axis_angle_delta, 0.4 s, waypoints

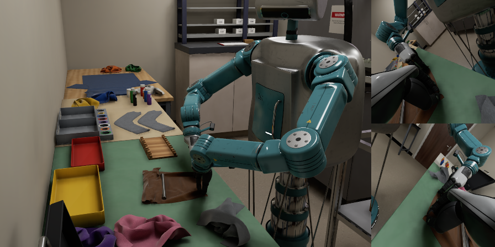R 370 -39 12, 1 4 -100, 18 98 4, 1, tips 16 41 121, 21 56 123, 4 60 123. L 394 92 12, -1 -3 -100, 18 98 -4, 2, tips 16 -41 121, 21 -56 123, 4 -60 123. Base. Camera 749 1102 589, -27 -91 -31, -96 28 0

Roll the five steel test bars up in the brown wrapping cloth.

right position: 0.0 0.4 -0.3; rotation: -0.67 0.75 -0.02 0.2; gripper: 0.0; thumb: 0.0 0.4 -0.1; index: 0.0 -0.3 -0.1; middle: 0.0 -0.2 0.0
left position: -0.1 -0.3 -0.3; rotation: 0.45 0.85 -0.28 0.1; gripper: 0.1; thumb: 0.1 -0.4 -0.1; index: 0.0 0.2 0.0; middle: 0.0 0.2 0.0
